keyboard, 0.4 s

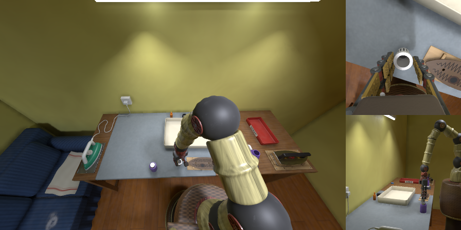R 51 892 295, 1 100 0, 90 -1 44, 43. Base. Camera 967, 0 77 64, 100 0 0

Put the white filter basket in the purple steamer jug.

> d1 r31 w1 x5
